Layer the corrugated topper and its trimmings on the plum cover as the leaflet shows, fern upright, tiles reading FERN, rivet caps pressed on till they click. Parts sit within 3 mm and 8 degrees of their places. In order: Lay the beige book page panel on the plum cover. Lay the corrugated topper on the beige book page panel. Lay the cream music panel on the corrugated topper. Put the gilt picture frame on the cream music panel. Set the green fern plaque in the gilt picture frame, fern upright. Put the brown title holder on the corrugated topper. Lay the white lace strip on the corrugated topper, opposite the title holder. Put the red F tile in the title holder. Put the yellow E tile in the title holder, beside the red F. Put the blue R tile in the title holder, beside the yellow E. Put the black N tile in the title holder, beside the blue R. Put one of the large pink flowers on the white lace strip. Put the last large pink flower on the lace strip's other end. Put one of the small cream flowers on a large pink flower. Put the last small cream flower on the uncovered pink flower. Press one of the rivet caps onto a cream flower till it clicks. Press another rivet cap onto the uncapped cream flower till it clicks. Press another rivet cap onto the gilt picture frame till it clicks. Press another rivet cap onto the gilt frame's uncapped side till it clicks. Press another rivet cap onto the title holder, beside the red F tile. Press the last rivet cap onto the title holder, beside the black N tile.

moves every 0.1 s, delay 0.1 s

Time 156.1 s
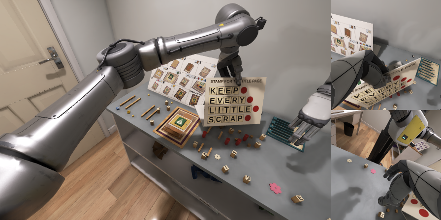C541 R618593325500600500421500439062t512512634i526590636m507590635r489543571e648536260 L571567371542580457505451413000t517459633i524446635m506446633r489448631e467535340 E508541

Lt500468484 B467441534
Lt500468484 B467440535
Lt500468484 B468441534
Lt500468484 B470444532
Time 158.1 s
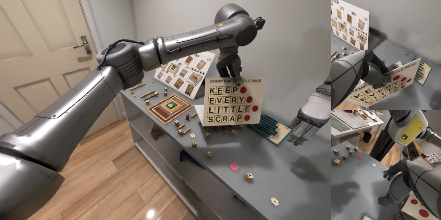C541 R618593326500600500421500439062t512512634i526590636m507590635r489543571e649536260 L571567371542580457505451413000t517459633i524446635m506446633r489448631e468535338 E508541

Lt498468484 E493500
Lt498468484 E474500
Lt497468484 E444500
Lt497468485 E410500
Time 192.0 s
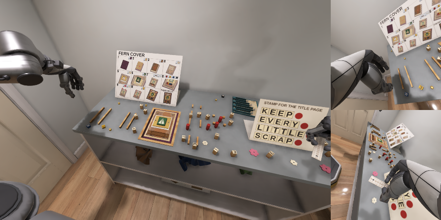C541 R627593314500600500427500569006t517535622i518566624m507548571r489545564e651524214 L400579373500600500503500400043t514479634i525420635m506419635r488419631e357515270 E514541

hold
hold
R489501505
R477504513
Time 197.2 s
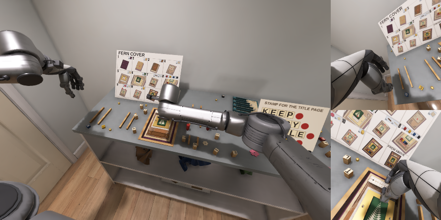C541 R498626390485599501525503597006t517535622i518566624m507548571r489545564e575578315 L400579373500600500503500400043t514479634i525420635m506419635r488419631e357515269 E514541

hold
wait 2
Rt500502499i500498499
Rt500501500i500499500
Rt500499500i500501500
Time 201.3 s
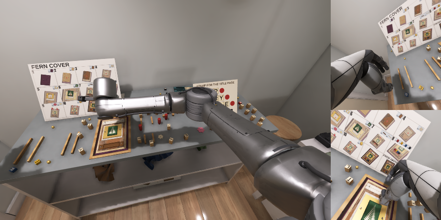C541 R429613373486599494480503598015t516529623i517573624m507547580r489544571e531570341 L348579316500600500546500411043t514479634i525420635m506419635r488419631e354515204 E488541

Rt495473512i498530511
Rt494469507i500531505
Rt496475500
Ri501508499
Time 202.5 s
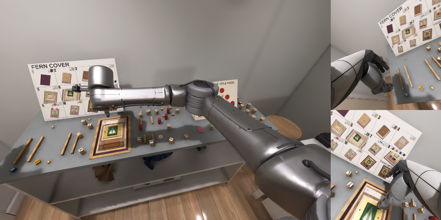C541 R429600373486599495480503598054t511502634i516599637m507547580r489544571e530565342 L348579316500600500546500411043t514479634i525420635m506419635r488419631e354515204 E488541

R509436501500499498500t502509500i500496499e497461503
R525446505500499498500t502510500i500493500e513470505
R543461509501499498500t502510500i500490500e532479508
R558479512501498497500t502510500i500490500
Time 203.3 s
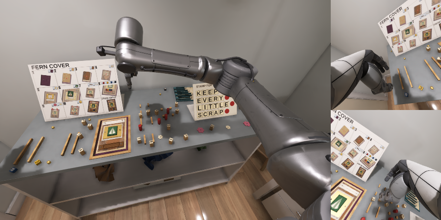C541 R465572382492600497477502597020t514525634i516577636m507547580r489544571e560549347 L348579316500600500546500411043t514479634i525420635m506419635r488419631e354515204 E488541

R568500514501498496500t500502500i500494500e557499492
R569500515501498496500t501503500e556498489
R569500515500498496500i500496499
R568500515500498496500t500506499i500494499m500500497r500500497
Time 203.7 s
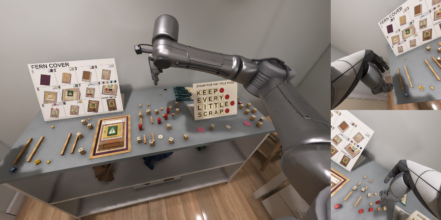C541 R490572388497600498474501597014t515529634i517572636m507547580r489544571e579548344 L348579316500600500546500411043t514479634i525420635m506419635r488419631e354515204 E488541

R567500514501498496500t500501500i500499500m500500501r500500501
R567499514501498496500t500502500i500498500m500500501r500500501
R567500514501498496500t500498500i500502500
R567500514501498496500t500499500e542493474
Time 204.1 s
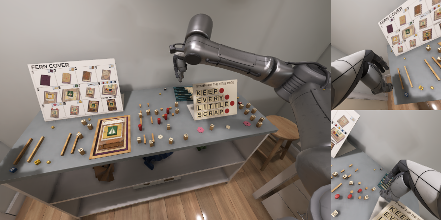C541 R518572395502600499471501596010t516532634i517569635m507547580r489543571e600548336 L348579316500600500546500411043t514479634i525420635m506419635r488419631e354515204 E488541

R568500514501498496500
R567499514502499496500
R567499514502499496500
R567499514502498496500
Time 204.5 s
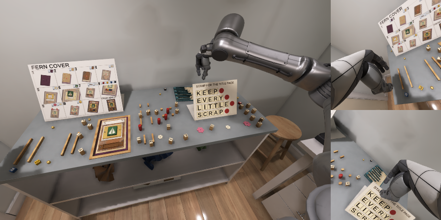C541 R546573401508600502469501595011t515531634i517571635m507547580r489544571e617545325 L348579316500600500546500411043t514479634i525420635m506419635r488419631e354515204 E488541

R568499514501498496500
R567500514501498496500
R566499514502498496500
R567500514502499496500e513492483
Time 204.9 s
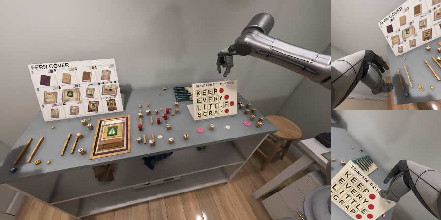C541 R574573408513599504466501594011t515531634i517571635m507547580r489544571e627543314 L348579316500600500546500411043t514479634i525420635m506419635r488419631e353515204 E488541

R567499514502499497500
R567499513502499497500
R565502513502499497500
R558514512502499497500
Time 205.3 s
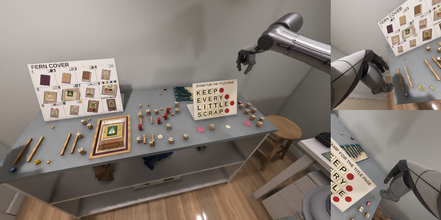C541 R605573415518598507463500593011t515531634i517571635m507547580r489544571e633540307 L348578316500600500546500411043t514479634i525420635m506419635r488419631e353515204 E488541

R549529510502498497500
R531546506501498497500
R515558502501499497500
R504565500e503524498
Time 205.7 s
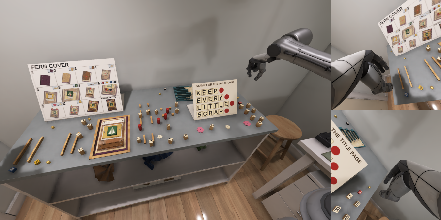C541 R619587419520598508461501592012t515531634i517571635m507547580r489544571e634543306 L348578316500600500546500411043t514479634i525420635m506419635r488419631e353515204 E488541

R500566499501500498500e500524499
R499557498501500499500
R498547498
R499533499
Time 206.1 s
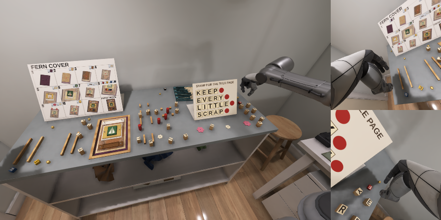C541 R620612419522597509461501592012t515531634i517571635m507547580r489544571e635553305 L348578316500600500546500411043t514479634i525420635m506419635r488419631e353515204 E488541

R499521499
R499510499
R499504499
hold
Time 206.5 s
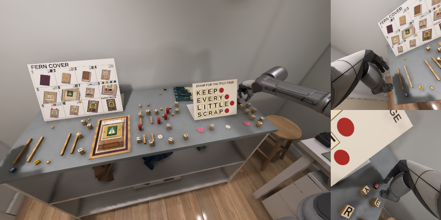C541 R620621419522597509461500592012t515531634i517571635m507547580r489544571e634558306 L348578316500600500546500411043t514479634i525420635m506419635r488419631e353515204 E488541

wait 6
R499499499
hold
hold
hold
R495506497
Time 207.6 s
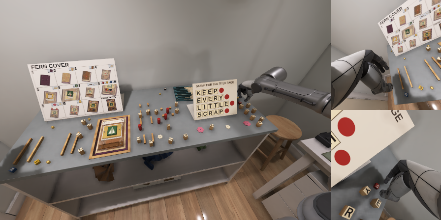C541 R620621419522597509461500592012t515531634i517571635m507547580r489544571e634558306 L348578316500600500546500411043t514479634i525420635m506419635r488419631e353515204 E488541

R491514496
R492515497
R496510499
R499506499501500500500
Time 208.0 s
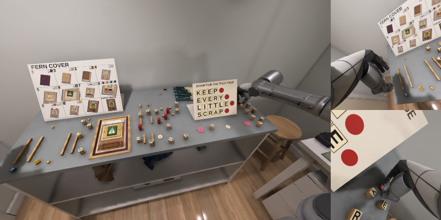C541 R617625418522597509461500592012t515531634i517571635m507547580r489544571e634561306 L348578316500600500546500411043t514479634i525420635m506419635r488419631e353515204 E488541

hold
hold
R500499499
Rt500503500i499498500
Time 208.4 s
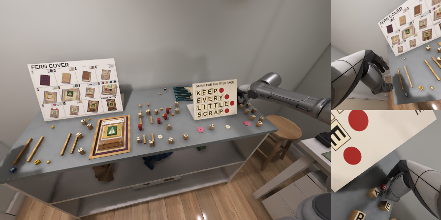C541 R617627418522597510461500592012t515531634i517571635m507547580r489544571e634562306 L348578316500600500546500411043t514479634i525420635m506419635r488419631e353515204 E488541

Rt501504500i500497500
Ri500497500
Rt500503500i500496500
Rt500503500i500496500
Ri500496500
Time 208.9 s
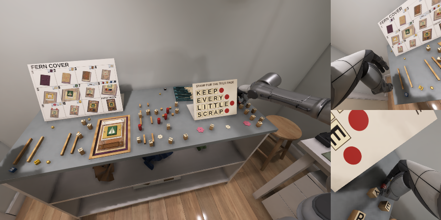C541 R617627418522597510461500592006t516535634i517567635m507547580r489544571e634562306 L348578316500600500546500411043t514479634i525420635m506419635r488419631e353515204 E488541

Rt500499500i500499500
Rt500503499i501496499m500500499r500500499
Rt500508497i501492497m500500497r500500497
Rt501511497i502490497m500500496
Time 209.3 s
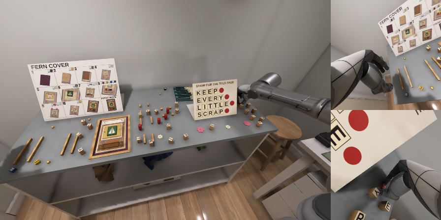C541 R617627418522597510461500592005t516535634i517565635m507547580r489544571e634562306 L348578316500600500546500411043t514479634i525420635m506419635r488419631e353515204 E488541

R500498499t501510497r500500497
R500495499t501510497m500500497r500500497
R500492499t501510497i501491497m500500497r500500497
R500491499t501510498m500500497r500500497
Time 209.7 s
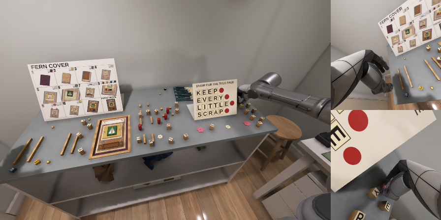C541 R617627418522597510461500592003t516537633i518564635m507547576r489544567e634562305 L348578316500600500546500411043t514479634i525420635m506419635r488419631e353515204 E488541

R500490499t501510498m500500497r500501497
R500488499
R500490499t501510497m500500497r500501497
hold
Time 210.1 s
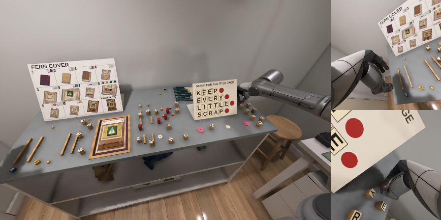C541 R617623418522597510461500592003t516537634i517564635m507547572r489544563e634560305 L348578316500600500546500411043t514479634i525420635m506419635r488419631e353515204 E488541

Rt501510497m500500497r500501498
hold
Rt501509497m500501498r500502499
R500491499
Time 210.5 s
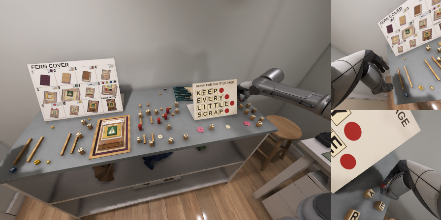C541 R617622418522597510461500592002t516537634i517565635m507547568r489546561e634559305 L348578316500600500546500411043t514479634i525420635m506419635r488419631e353515204 E488541

R500478499
R500460499
R500444498500499500500
R499434498500496500500
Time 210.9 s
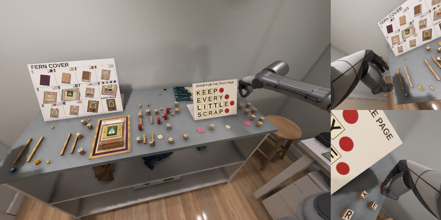C541 R617611418522597510461499592003t516537634i517564635m507548568r489547560e635555305 L348578316500600500546500411043t514479634i525420635m506419635r488419631e353515204 E488541

R499429498499491500500e497469504
R492432495498486500500
R482438491499483500500
R467453484499481499500
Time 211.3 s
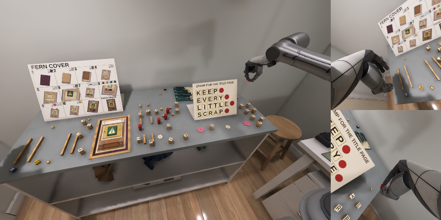C541 R614583417521597513448500585003t516537634i517564635m507548568r489547560e635543305 L348579316500600500546500411043t514479634i525420635m506419635r488419631e353515204 E488541

R450473477498479499500
R439490472498477499500
R435498470498476500500
R435500469498475500500e496499506
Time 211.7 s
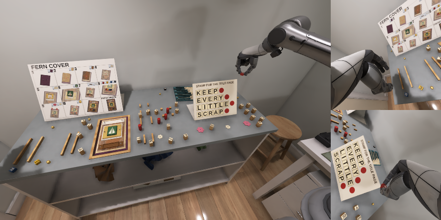C541 R594573408519597518424503566003t516537634i517564635m507548568r489547560e635539304 L348579316500600500546500411043t514479634i525420635m506419635r488419631e353515204 E488541

R434500469498473500500
R435500470499472499500
R435501470499472499500
R434500470499472499500
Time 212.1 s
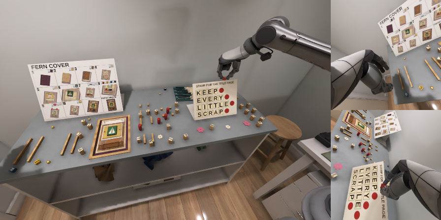C541 R566573396513596523406505532003t516537634i517564635m507548568r489547560e633539307 L348579316500600500546500411043t514479634i525420635m506419635r488419631e353515204 E488541

R434500470498471499500
R434500470499470499500e473509532
R435500470499470499500e470508532
R435500469499470499500e465509534
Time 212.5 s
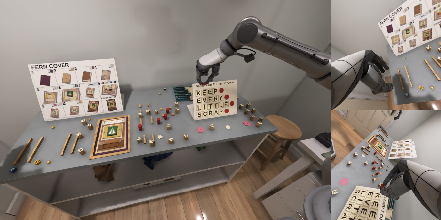C541 R539574383506596526401508491003t516537634i517564635m507548568r489547560e625543317 L348579316500600500546500411043t514479634i525420635m506419635r488419631e353515204 E488541

R435501469500470499500e459510535 Le499503502
R435500470500470499500e455508534
R435500470500470499500
R436498471501470499500
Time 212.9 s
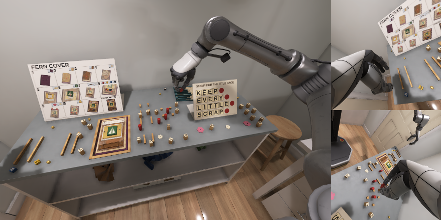C541 R512573371497596527414511450003t516537634i517564635m507548568r489547560e609546331 L348579316500600500546500411043t514479634i525420635m506419635r488419631e354515204 E488541

R437500471501471499500
R437499471501472500500
R437499471501472500500e433499522
R437499471501473499500e431497517
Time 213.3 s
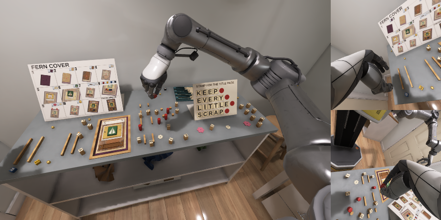C541 R484573359487596525442513420003t516537634i517564635m507548568r489547560e584548343 L348579316500600500546500411043t514479634i525420635m506419635r488419631e354515204 E488541

R437499470501474500500e428497511
R437499471502475500500e427496505
R438500471502476500500e426496499
R440503472502477501500e429495494
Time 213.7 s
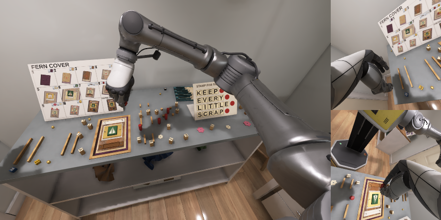C541 R454573345479596519481515403003t516537634i517564635m507548568r489547560e547545347 L348579316500600500546500411043t514479634i525420635m506419635r488419631e354515204 E488541

R443513473502478501500
R455527479502480501500
R472546487501482501500
R488559494501485501500
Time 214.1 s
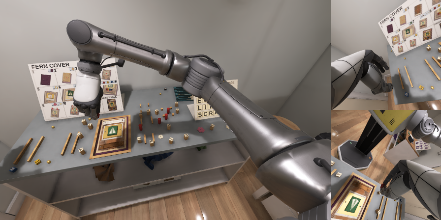C541 R435582336474596514507516402003t516537634i517564635m507548568r489547560e528546344 L348579316500600500546500411043t514479634i525420635m506419635r488419631e355515204 E488541

R497567498501490501500e492538494
R501563499501495501500e498535495
R502555499501498501500e500529496
R502542499e500524496
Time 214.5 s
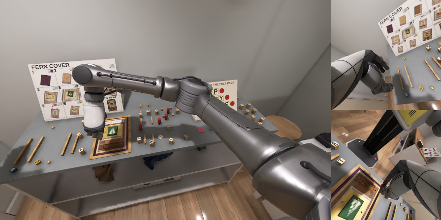C541 R433609335472595511520517404003t516537634i517564635m507548568r489547560e523561340 L348579316500600500546500411043t514479634i525420635m506419635r488419631e354515204 E488541

R502528499
R502515499
R501507500
R501502500
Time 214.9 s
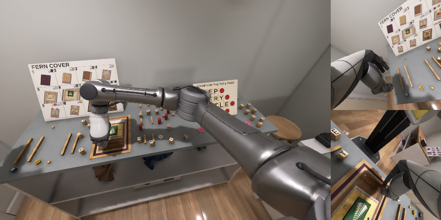C541 R433620335472595511520517404003t516537634i517564635m507548568r489547560e524569339 L348579316500600500546500411043t514479634i525420635m506419635r488419631e354515204 E488541

hold
hold
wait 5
R502499499
hold
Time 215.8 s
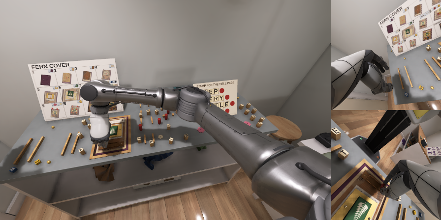C541 R433620335472595511520517404003t516537634i517564635m507548568r489547560e524569339 L348579316500600500546500411043t514479634i525420635m506419635r488419631e354515204 E488541

R502499499
hold
hold
R501503500500499500500
R500506500
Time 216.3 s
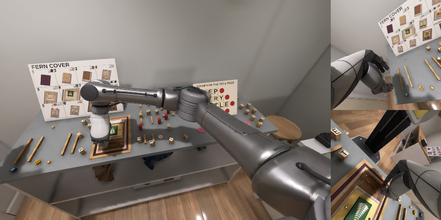C541 R433621336472595511521517404003t516537634i517564635m507548568r489547560e524570339 L348579316500600500546500411043t514479634i525420635m506419635r488419631e354515204 E488541

R500506499499499500500
R501504499
R501504499500500500500
R501503499
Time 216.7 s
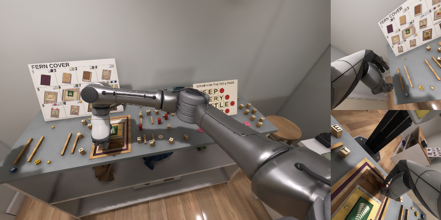C541 R433623336472595510521516404003t516537634i517564635m507548568r489547560e523571339 L348579316500600500546500411043t514479634i525420635m506419635r488419631e354515204 E488541

R501502499
hold
R501500498
R502499497
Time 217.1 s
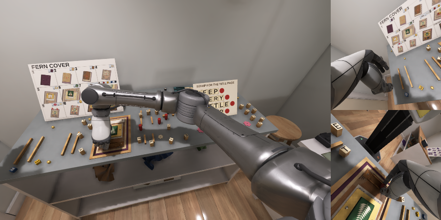C541 R433624335472595510521517404003t516537634i517564635m507548568r489547560e523572339 L348579316500600500546500411043t514479634i525420635m506419635r488419631e354515204 E488541

R502499497498500500500
R501499499496500499500
R500500501492500498500
R499500502490500498500
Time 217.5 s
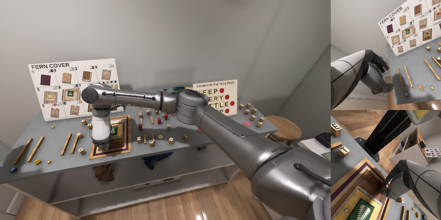C541 R433624335473596506521512403003t516537634i517564635m507548568r489547560e522572338 L348579316500600500546500411043t514479634i525420635m506419635r488419631e354515204 E488541

R499500502490500498500
R499500502492500498500
R500499501495500499500
hold
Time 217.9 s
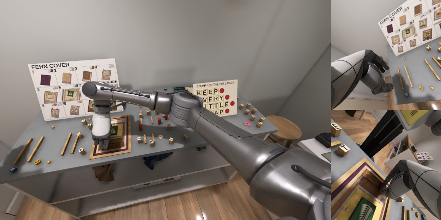C541 R432625336476597493522499402003t516537634i517564635m507548568r489547560e518572336 L348579316500600500546500411043t514479634i525420635m506419635r488419631e354515204 E488541

hold
E502500
R501499499 E518500
E547500
E582500
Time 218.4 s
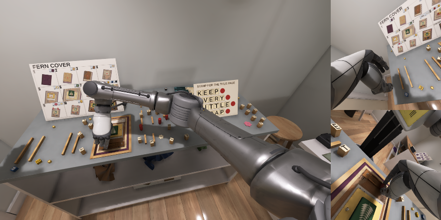C541 R434625337475597493520498402003t516537634i517564635m507548568r489547560e518572335 L350579318500600500544500410043t514479634i525420635m506419635r488419631e354515206 E489541

E609500
E620500
Rt503510497 E611500
E585500
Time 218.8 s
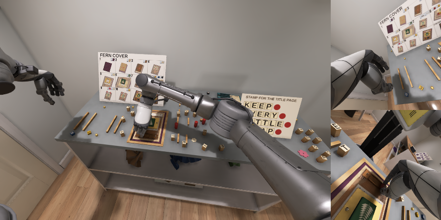C541 R479625354475597503482498402003t516537634i517564635m507548568r489547560e557572321 L394579368500600500507500400043t514479634i525420635m506419635r488419631e356515263 E511541

hold
hold
hold
hold
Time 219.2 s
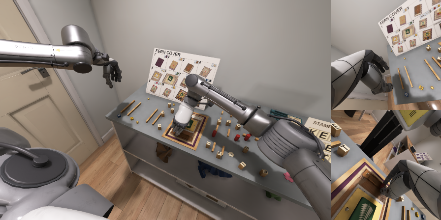C541 R515625354476597510454498411003t516537634i517564635m507548568r489547560e580572301 L438579393500600500478500402043t514479634i525420635m506419635r488419631e371515303 E528541

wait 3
Lt500501500i500499500
Lt499506501i499492502m500508496r500503499
Lt497516502i496481502m499525480r500521489
Lt496525500i495478500m500529463r500536467
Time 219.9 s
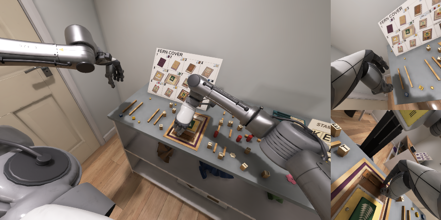C541 R516625354477597510454498411003t516537634i517564635m507548568r489547560e581572300 L439579393500600500478500403047t513483635i524414637m506425632r488422630e372515304 E528541

Lt497524498i494478497m501520457r500531449
Li495487497m501509469r501513458
Lm501503488r501500479
Lm500501494r501501493
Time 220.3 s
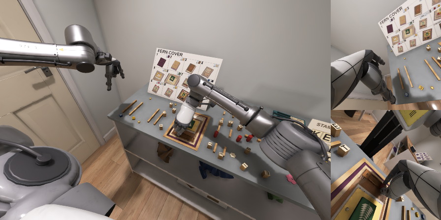C541 R516625354477597510454498411003t516537634i517564635m507548568r489547560e581572300 L439579393500600500478500403072t509509633i517388635m506452584r489457577e372515304 E528541

Lr500501496
Rt502506498i501495498 Lm500500497
Rt500501500i500499500 Lr500499498
Rt500499500i500501500
Rt500499500
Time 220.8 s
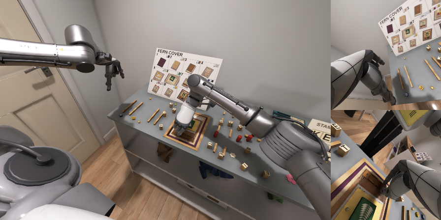C541 R516625354477597510454498411004t516537634i517565635m507548568r489547560e581572300 L439579393500600500478500403073t509510633i517388634m507453580r489457572e372515304 E528541

Rt500499500
Rt500499500i500501500
Rt500498500i500502500
hold
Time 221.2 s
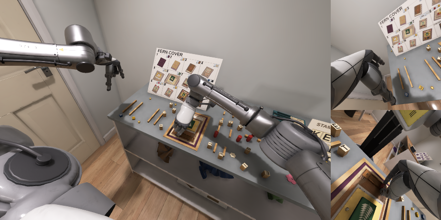C541 R516625354477597510454498411006t516535634i517566635m507548568r489547560e581572300 L439579393500600500478500403073t509510633i517388634m507453580r489456571e372515304 E528541

Rt500498500m500499503r500499503
Ri500501500m500499505r500497507
R500498498t500499500i499501500m500497506r500497507 L502503498500501500500t501495501i500503501
R500496498t500499500i499501500m499500507r500498506 L505512495500503500500t501492501i499506501
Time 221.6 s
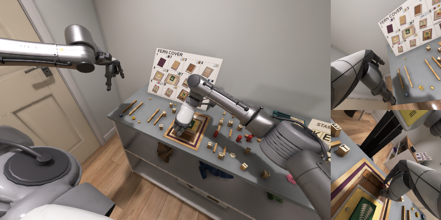C541 R516625354477597510454498411009t516533634i517568635m507547570r489545564e581572300 L439579393500600500478500403073t509510633i517388634m507453580r489456571e372515304 E528541

R501493499m499500505r500499504 L509522493500508500500t502489501i500509501
R501489499m500501504r500500503 L511529492500518500500t502490500i500510500
R503486497 L512532491500527500500t501490500i500509500
R510483492m500500503e513489499 L512531491501531500500t502491500i500510500
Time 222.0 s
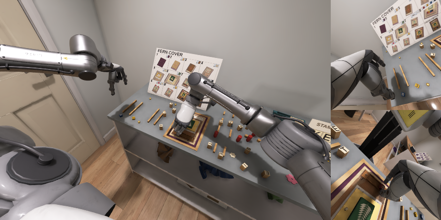C541 R516622354477597510454498411010t516532634i516570635m507546577r489543570e581571300 L442588391500600499465499406055t511498634i516399636m507453580r489456571e372516305 E528541

R521483486e527483495 L512530491501532499500t502490500i500510500
R536485477499502500500e543485487 L512528491500532499500t502490500i500510500
R547487471499504499500m500501501e552492478 L511527491500531500500t502491500i500510500
R554489467498507499500e556498470 L512528491500531500500t501491500i500510500
